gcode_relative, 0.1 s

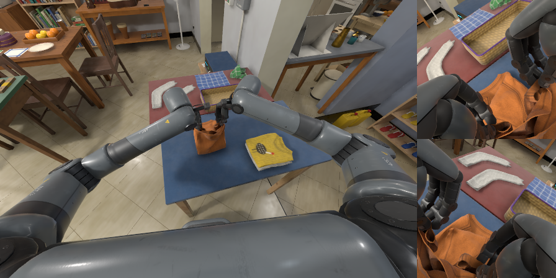R 558 -112 154, -26 12 -96, 92 32 -21, 0, tips 18 41 122, 24 57 124, 6 57 124, -13 52 121. L 537 -4 153, -22 -20 -95, -97 5 22, 0, tips 17 -43 121, 24 -56 124, 6 -54 123, -13 -52 121. Camera 122 -7 649, 57 -6 -82, -10 -99 0

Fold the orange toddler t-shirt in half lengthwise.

T1 G91 G1 X8.6 Y1.1 Z-3.1 A-0.5 B1.1 C-1.0 S0.0
T2 G91 G1 X8.7 Y1.5 Z-3.7 A-0.2 B0.8 C0.4 S0.0
